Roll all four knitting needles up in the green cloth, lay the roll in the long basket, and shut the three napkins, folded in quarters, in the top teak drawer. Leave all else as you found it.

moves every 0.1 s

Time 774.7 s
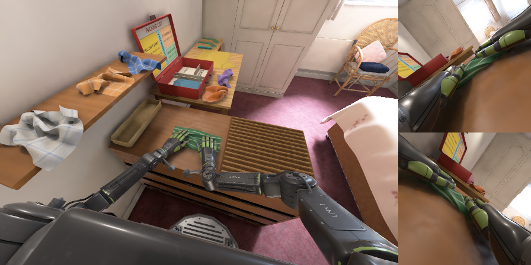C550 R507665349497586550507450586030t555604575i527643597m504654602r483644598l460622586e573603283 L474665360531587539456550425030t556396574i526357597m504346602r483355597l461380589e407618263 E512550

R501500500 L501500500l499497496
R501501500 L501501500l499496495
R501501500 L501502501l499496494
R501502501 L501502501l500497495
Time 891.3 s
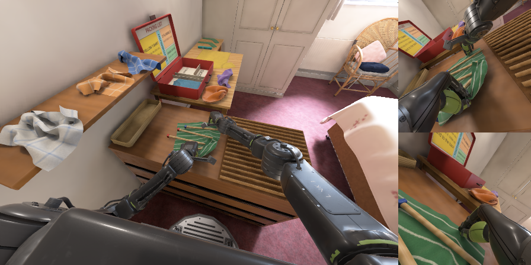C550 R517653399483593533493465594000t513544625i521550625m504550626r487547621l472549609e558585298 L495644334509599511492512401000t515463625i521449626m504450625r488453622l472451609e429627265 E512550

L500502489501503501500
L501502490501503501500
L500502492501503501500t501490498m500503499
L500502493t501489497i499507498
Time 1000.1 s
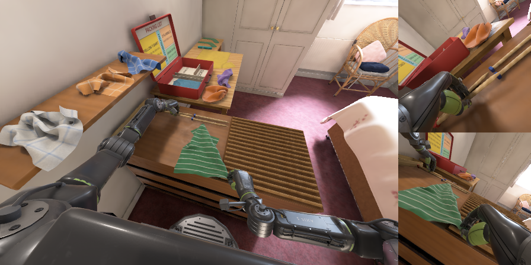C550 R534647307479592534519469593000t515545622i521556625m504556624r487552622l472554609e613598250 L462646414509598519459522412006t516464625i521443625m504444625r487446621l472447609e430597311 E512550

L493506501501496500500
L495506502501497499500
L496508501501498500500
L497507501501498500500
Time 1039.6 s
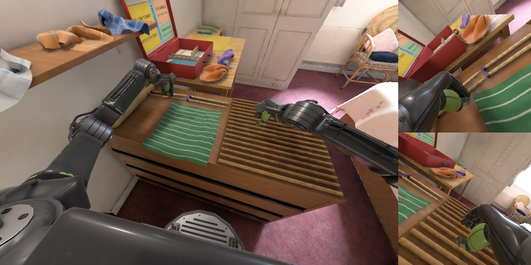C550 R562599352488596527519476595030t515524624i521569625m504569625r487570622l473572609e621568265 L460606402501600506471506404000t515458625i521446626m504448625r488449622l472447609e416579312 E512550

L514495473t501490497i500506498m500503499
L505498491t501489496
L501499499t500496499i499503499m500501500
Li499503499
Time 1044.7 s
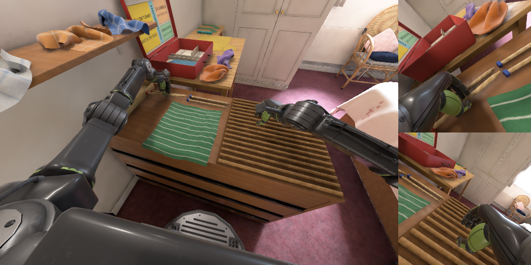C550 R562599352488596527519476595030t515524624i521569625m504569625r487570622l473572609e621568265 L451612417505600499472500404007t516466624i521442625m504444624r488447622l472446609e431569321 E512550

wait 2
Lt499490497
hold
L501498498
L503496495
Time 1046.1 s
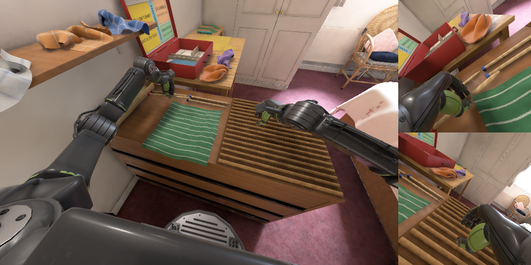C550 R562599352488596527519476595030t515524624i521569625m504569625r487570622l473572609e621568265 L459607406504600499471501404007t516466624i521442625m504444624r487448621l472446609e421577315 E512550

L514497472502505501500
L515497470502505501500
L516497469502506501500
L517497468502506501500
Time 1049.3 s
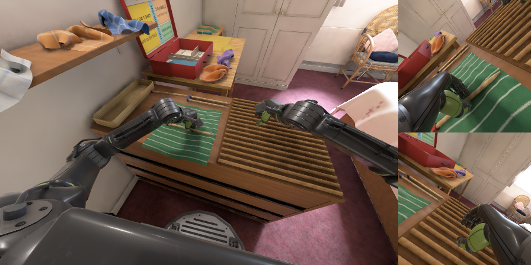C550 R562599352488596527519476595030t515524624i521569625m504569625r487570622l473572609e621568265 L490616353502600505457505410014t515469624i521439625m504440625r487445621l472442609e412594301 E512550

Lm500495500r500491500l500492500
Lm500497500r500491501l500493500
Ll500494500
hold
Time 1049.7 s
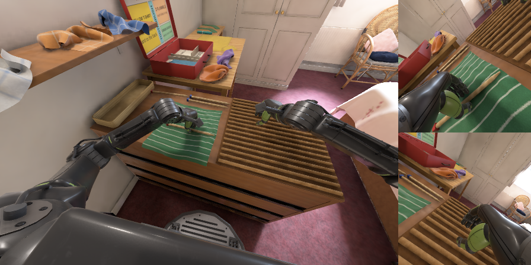C550 R562599352488596527519476595030t515524624i521569625m504569625r487570622l473572609e621568265 L490616353502600505457505410019t515471624i521436625m504436625r487436622l472434609e412594301 E512550

Lm500499500
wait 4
L500495500
L500491500
L499487500
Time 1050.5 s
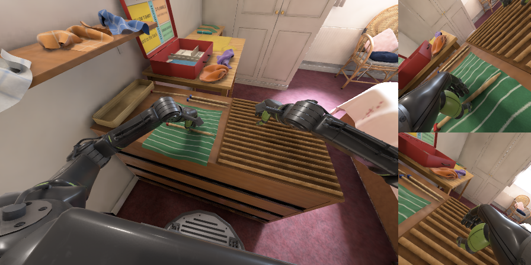C550 R562599352488596527519476595030t515524624i521569625m504569625r487570622l473572609e621568265 L490614353502600505457505410020t515471624i521436625m504436625r487435622l472433609e412594302 E512550

L499486500
L499487501
L499489502i500499500
L496492507500499500500
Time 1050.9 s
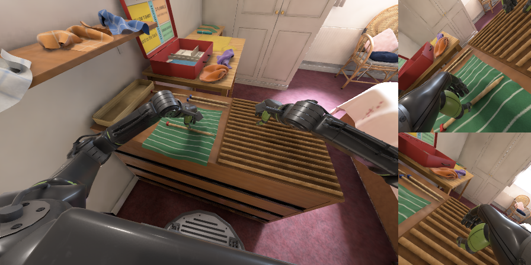C550 R562599352488596527519476595030t515524624i521569625m504569625r487570622l473572609e621568265 L490609354502600505457505410020t515471624i521436625m504436625r487435622l472433609e413592304 E512550

L493494512t500501500m500499500r500499500l501499500e497492503
L489494519499498500500
L485494527499496500500i500499500
L482495533500495499500
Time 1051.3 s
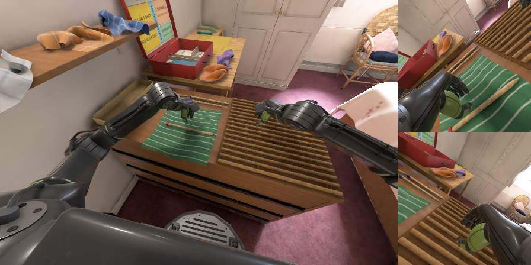C550 R565601352488596527520476595030t515524624i521569625m504569625r487570622l473572609e623570264 L488609362501600504460504409022t515472624i521435625m504435625r487434622l473432609e414591306 E512550

L480495537500495499500m500499500r500499500l500499500
L479496540499495499500
L479496540499495499500t500501500i500499500
L479497539500496499500
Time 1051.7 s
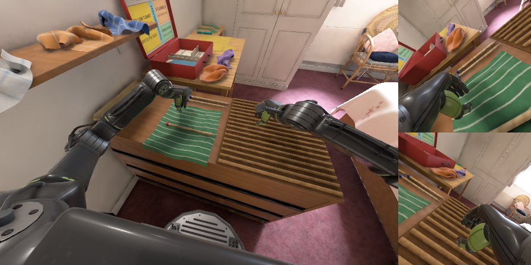C550 R565601352488596527520476595030t515524624i521569625m504569625r487570622l473572609e623570264 L479608380502600502467503406023t515472624i521434625m504434625r487434622l473432609e416587309 E512550

L481498537501497499500
L482499536501497500500
L483500535501498500500
L483502536501498499500
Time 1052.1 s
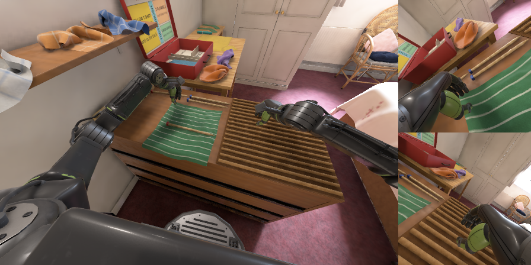C550 R565601352488596527520476595030t515524624i521569625m504569625r487570622l473572609e623570264 L472608396503600502470503405024t515473624i522434625m504434625r487433622l473431609e420583313 E512550

L482503538502498498500
L483504538
L483505537502498499500
L485505534502498499500
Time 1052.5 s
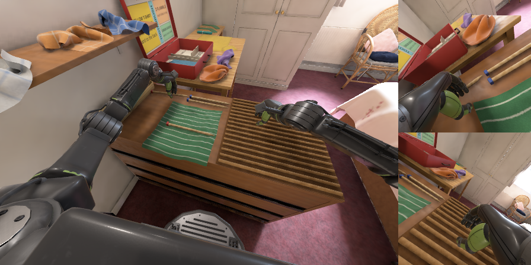C550 R565601352488596527520476595030t515524624i521569625m504569625r487570622l473572609e623570264 L465610410505600503472505404024t515473624i522434625m504434625r487433622l473431609e428577318 E512550

L487505530502499499500
L490503523
L492502517502499500500
L495501510
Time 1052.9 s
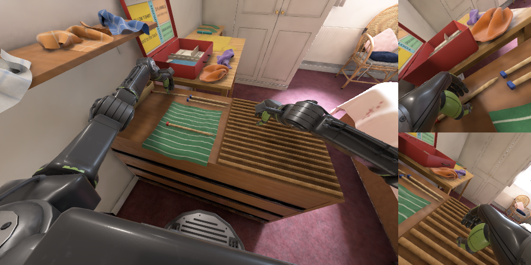C550 R565601352488596527520476595030t515524624i521569625m504569625r487570622l473572609e623570264 L459613422507600504474506404024t515473624i522434625m504434625r487433622l473431609e440567323 E512550

hold
hold
hold
L500501499
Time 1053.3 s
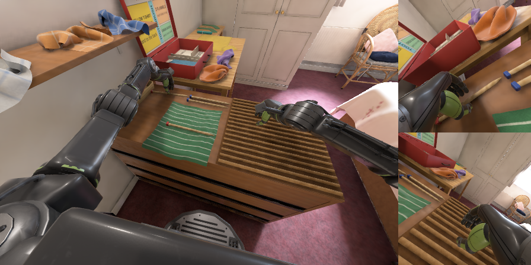C550 R565601352488596527520476595030t515524624i521569625m504569625r487570622l473572609e623570264 L458613425507600506474507404024t515473624i522434625m504434625r487433622l473431609e443564324 E512550

L501504500501499500500
L502505500502499500500
L502507500503499501500
L501508500503499501500
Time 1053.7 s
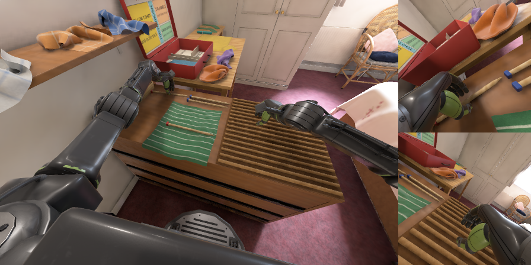C550 R565601352488596527520476595030t515524624i521569625m504569625r487570622l473572609e623570264 L459616425506599508475509404024t515473624i522434625m504434625r487433622l473431609e443567323 E512550

L501507500503499501500
L501505499
L500504499
L500502498
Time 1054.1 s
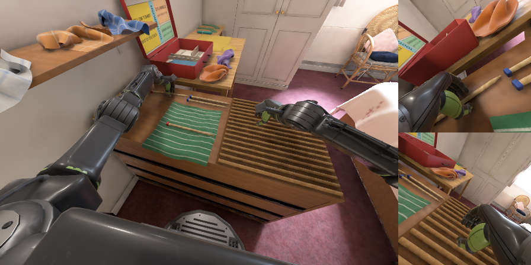C550 R565601352488596527520476595030t515524624i521569625m504569625r487570622l473572609e623570264 L459619426505599511476512404024t515473624i522434625m504434625r487433622l473431609e442569323 E512550

L499501496499500500500
L497501494497500500500
L497501493496501500500t501501500
L497501493495501500500t500503501
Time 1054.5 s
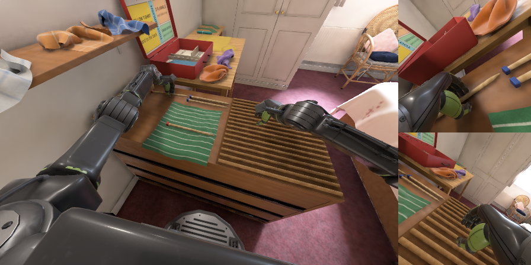C550 R565601352488596527520476595030t515524624i521569625m504569625r487570622l473572609e623570264 L459619424505600507475508403022t515470624i522434625m504434625r487433622l473431609e442569323 E512550

L497501493495501500500t500503501
L497501493496501500500t500504501
L498501494497501500500t500504501
Lt500505501
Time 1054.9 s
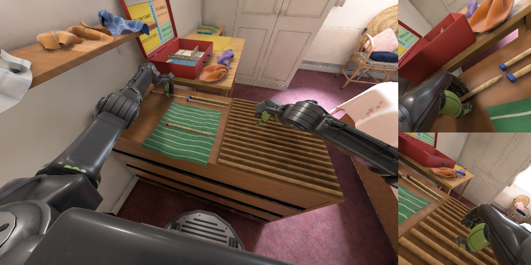C550 R565601352488596527520476595030t515524624i521569625m504569625r487570622l473572609e623570264 L457620422505600501474502403021t516470624i522434625m504434625r487433622l473431609e443566324 E512550

Lt499506501
hold
Lt499506501
Lt499499501i499505500m500504500r500506500l500505500
Lt499497500
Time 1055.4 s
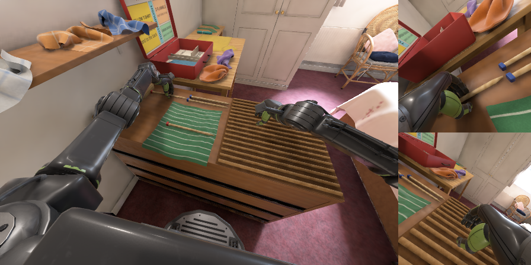C550 R565601352488596527520476595030t515524624i521569625m504569625r487570622l473572609e623570264 L457619422505600500474502403020t516471625i521436625m504436625r487437622l473434609e444565324 E512550

Lt499496500i500505500m500504500r500506500l500505500
Lt499495500i500505500m500504500r500506500l500506500
Lt499495500i500505500m500504500r500506500l500506500
Lt499494500i500506500m500505501r500506499l500506500
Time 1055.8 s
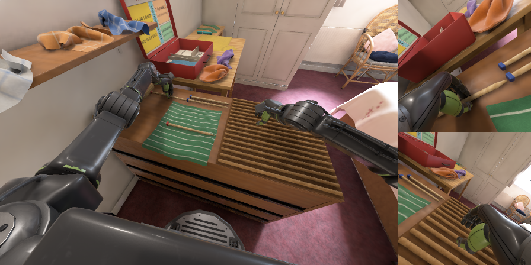C550 R565601352488596527520476595030t515524624i521569625m504569625r487570622l473572609e623570264 L457619422505600500474502403013t516469625i521442626m504440625r487443622l472441610e444565324 E512550

Lt499498499i500506500m500505500r500501499l500506500
Li500506500m500505500
Li500501500m500506500
Lt500492498i500503498m500500499r501500500l500503500
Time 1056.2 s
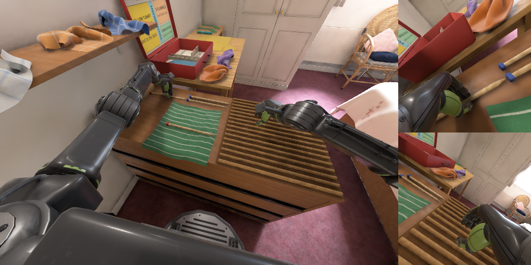C550 R565601352488596527520476595030t515524624i521569625m504569625r487570622l473572609e623570264 L458619422505600501474502403009t515470625i521446626m503446626r487444621l472447610e444565324 E512550

Lt501486497i500504498m501500499
L499501498t501482495i499506497m501501498r500501500
Lt501485496i499507498
Li499508497m500504498
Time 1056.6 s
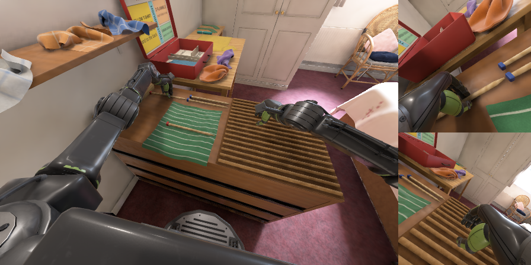C550 R565601352488596527520476595030t515524624i521569625m504569625r487570622l473572609e623570264 L457620422505600500474502403007t515467625i521445626m504444625r487444622l472449610e443566324 E512550

Lr500502499
hold
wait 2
L500498499
L500496498
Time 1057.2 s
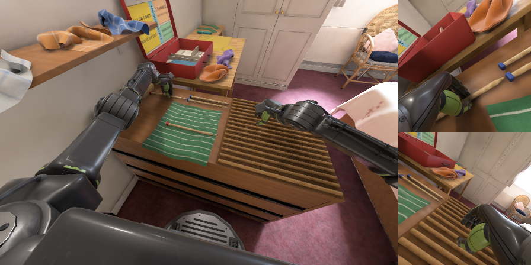C550 R565601352488596527520476595030t515524624i521569625m504569625r487570622l473572609e623570264 L457619421505600500474502403007t515467625i521445626m504444625r487445621l472449610e443566324 E512550

L500492497
L500490496
L500489496
L500490496
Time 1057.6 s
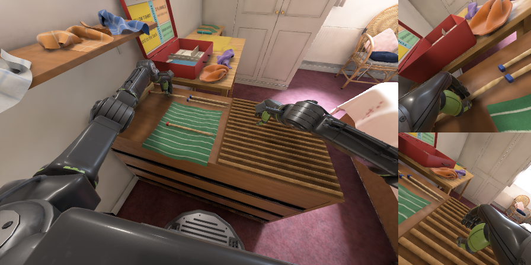C550 R565601352488596527520476595030t515524624i521569625m504569625r487570622l473572609e623570264 L457616420505600501474502403007t515467625i521445626m504444625r487445621l472449610e439569322 E512550

L501492497
L500493498
hold
hold
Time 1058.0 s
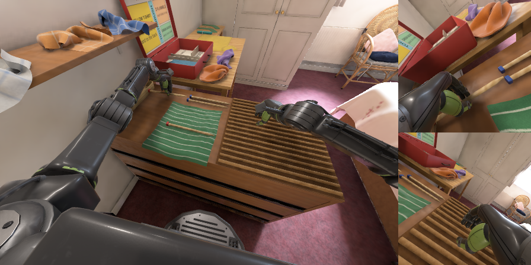C550 R565601352488596527520476595030t515524624i521569625m504569625r487570622l473572609e623570264 L458614420505600501474502403007t515467625i521445626m504444625r487445621l472449610e437570322 E512550

hold
L502496495
L505493491
L506491488
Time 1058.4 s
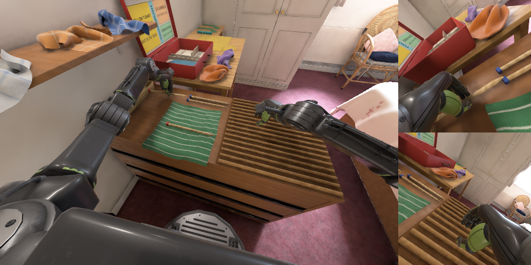C550 R565601352488596527520476595030t515524624i521569625m504569625r487570622l473572609e623570264 L459612418505600501474502403007t515467625i521445626m504444625r487445621l472449610e435572321 E512550

L506491486
L507492484e483507494
L508493483e484507493
L509494480501500499500
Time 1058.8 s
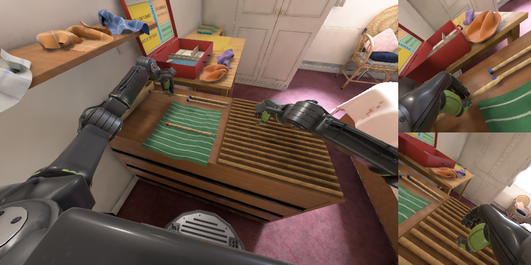C550 R562599352488596527519476595030t515524624i521569625m504569625r487570622l473572609e621568265 L459607411505600501475503403007t515467625i521445626m504444625r487445621l472449610e425574318 E512550

L510495477503501499500
L511497473505501499500
L513497469507501499500
L514497465509501499500
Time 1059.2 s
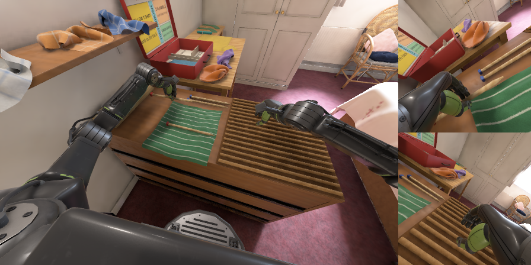C550 R562599352488596527519476595030t515524624i521569625m504569625r487570622l473572609e621568265 L464607401506599509474510404007t515467625i521445626m504444625r487445621l472449610e416581311 E512550

L514497463509502499500
L514498463509502499500
L514498464508502499500
L513499466506501499500
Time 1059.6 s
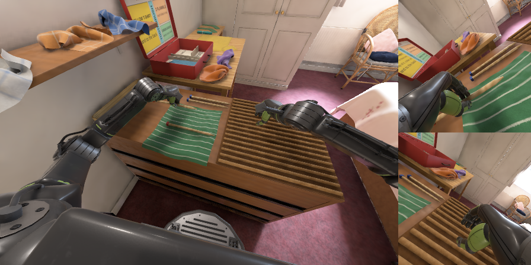C550 R562599352488596527519476595030t515524624i521569625m504569625r487570622l473572609e621568265 L471606384508597524472525407007t515467625i521445626m504444625r487445621l472449610e407588302 E512550

L512499468504501499500i500509497m500503499r501501500
L512500469502501500500
L511500470
L511502469
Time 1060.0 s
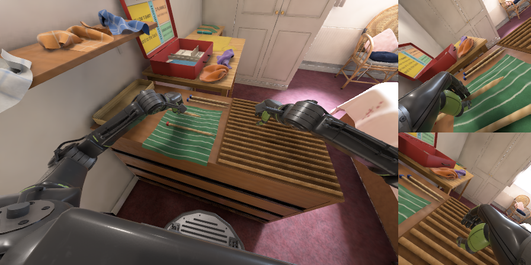C550 R562599352488596527519476595030t515524624i521569625m504569625r487570622l473572609e621568265 L476606371509596527472528408007t515467625i521445626m504444625r488445621l472449610e404592297 E512550

L511502468e497504494
L510503469e497504495
L509504471e499505495
L509505474
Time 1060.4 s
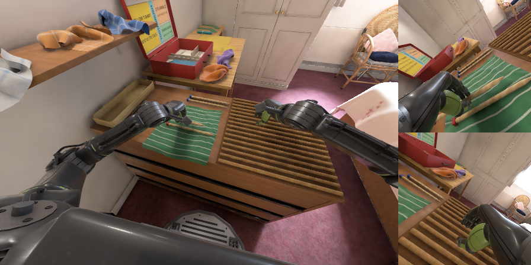C550 R562598352488596527519476595030t515524624i521569625m504569625r487570622l473572609e621568265 L480607358508596527472528408007t516467625i521445626m504444625r488445621l472449610e402594294 E512550

L508504477
L506505482
L505505488
L504505493
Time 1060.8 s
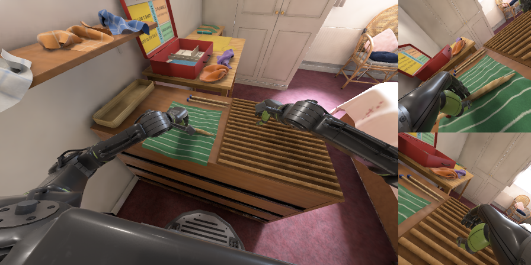C550 R562599352488596527519476595030t515524624i521569625m504569625r487570622l473572609e621568265 L483610352509596526472528408007t516467625i521445626m504444625r488445621l472449610e403597293 E512550

L503506496
L502506498
L501507498
L501506498
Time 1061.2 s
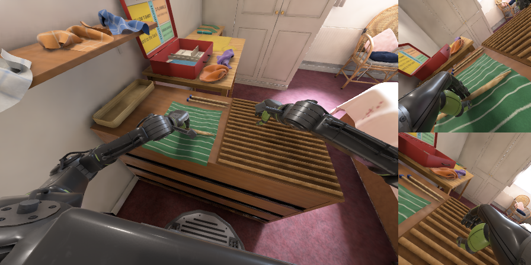C550 R562599352488596527519476595030t515524624i521569625m504569625r487570622l473572609e621568265 L484613351508596526472528408007t516467625i521445626m504444625r488445621l472449610e404598291 E512550

L501504499
L500502499
hold
hold
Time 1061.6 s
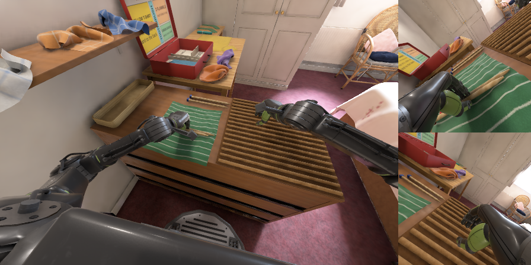C550 R562599352488596527519476595030t515524624i521569625m504569625r487570622l473572609e621568265 L484615351509596526472528408007t516467625i521445626m504444625r488445621l472449610e404599291 E512550

hold
Lt501494498i499505498m500502499
L500498498t500501500i500501500m500501500r500501500
Lt500502500i500498500m500498500r500498500l500498500
L499498498t500500499i500499500r500498500
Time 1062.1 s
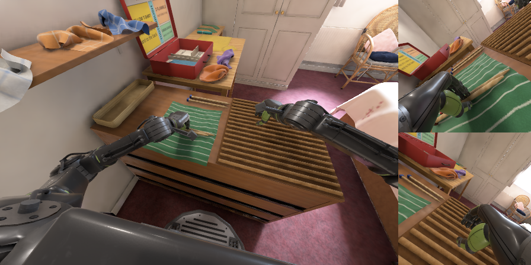C550 R562599352488596527519476595030t515524624i521569625m504569625r487570622l473572609e621568265 L484614350508596526472528408010t516469625i521444626m504444625r488445621l472448610e404599291 E512550

Lt500502500i500497500m500496500r500496500l500496500
L499499498t500503500i500491500m500494500r500493500l500490500
Lt500502500i500493499l500487500
L500499499t499500500l500491500
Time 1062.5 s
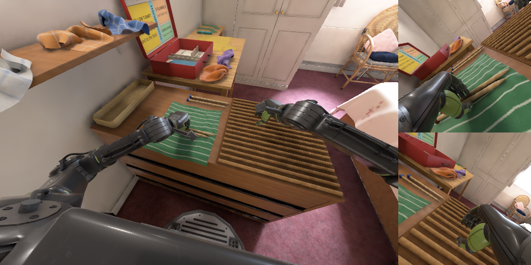C550 R562599352488596527519476595030t515524624i521569625m504569625r487570622l473572609e621568265 L484614350509596526472528408018t515471624i521437626m504438625r488438621l472438610e403599290 E512550

hold
Lt500499500r499499500
hold
hold
L500495499
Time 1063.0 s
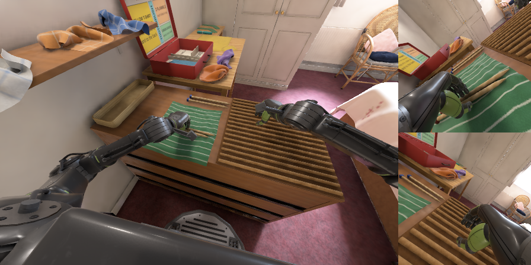C550 R562599352488596527519476595030t515524624i521569625m504569625r487570622l473572609e621568265 L484614350508596526472528408018t515470624i521436625m504437625r487436621l472434610e403599291 E512550

L500490500
L500487500
L500487500
L500488500
